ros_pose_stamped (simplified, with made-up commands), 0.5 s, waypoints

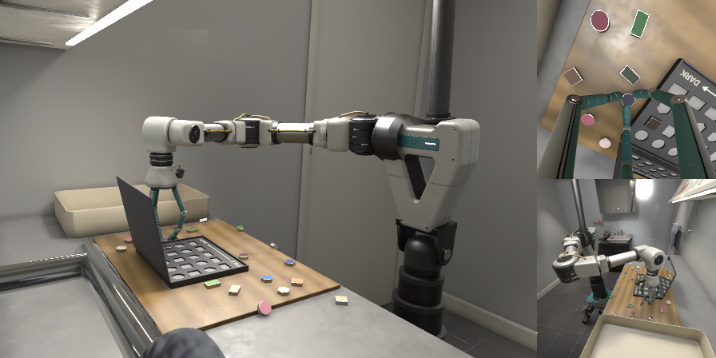R 609 -405 862, 0 0 -100, -3 100 0, 20, tips 0 -14 199, 17 10 199, -14 8 199. Base. Camera 968 600 1228, -57 -80 -18, -82 57 4
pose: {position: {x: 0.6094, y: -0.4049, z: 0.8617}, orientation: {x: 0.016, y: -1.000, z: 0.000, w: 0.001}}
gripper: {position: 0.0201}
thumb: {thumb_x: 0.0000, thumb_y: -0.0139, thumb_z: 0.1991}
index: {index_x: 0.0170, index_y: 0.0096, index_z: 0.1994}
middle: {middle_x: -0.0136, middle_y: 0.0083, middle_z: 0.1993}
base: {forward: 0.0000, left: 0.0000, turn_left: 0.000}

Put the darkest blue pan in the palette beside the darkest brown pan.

pose: {position: {x: 0.5930, y: -0.3548, z: 0.8913}, orientation: {x: 0.063, y: -0.998, z: 0.000, w: -0.002}}
gripper: {position: 0.0052}
thumb: {thumb_x: 0.0000, thumb_y: -0.0073, thumb_z: 0.1971}
index: {index_x: 0.0069, index_y: 0.0041, index_z: 0.1962}
middle: {middle_x: -0.0050, middle_y: 0.0030, middle_z: 0.1961}
base: {forward: 0.0000, left: 0.0006, turn_left: 0.000}
